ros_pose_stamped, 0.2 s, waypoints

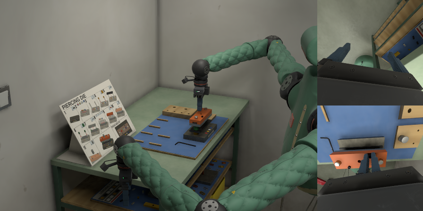R 485 -497 134, 0 0 -100, -26 -97 0, 9. L 814 91 -3, 0 0 -100, 0 -100 0, 110. Base. Camera 682 1642 960, 0 -94 -35, -100 0 0
right_pose: {position: {x: 0.4846, y: -0.4971, z: 0.1342}, orientation: {x: -0.991, y: 0.130, z: -0.001, w: 0.000}}
right_gripper: {position: 0.0087}
left_pose: {position: {x: 0.8141, y: 0.0911, z: -0.0031}, orientation: {x: -1.000, y: 0.000, z: 0.001, w: 0.001}}
left_gripper: {position: 0.1100}
base: {forward: 0.0000, left: 0.0000, turn_left: 0.000}

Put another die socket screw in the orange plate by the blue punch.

right_pose: {position: {x: 0.4841, y: -0.4968, z: 0.1333}, orientation: {x: -0.930, y: 0.366, z: 0.000, w: 0.000}}
right_gripper: {position: 0.0000}
left_pose: {position: {x: 0.8140, y: 0.0906, z: -0.0027}, orientation: {x: -1.000, y: 0.000, z: 0.000, w: 0.001}}
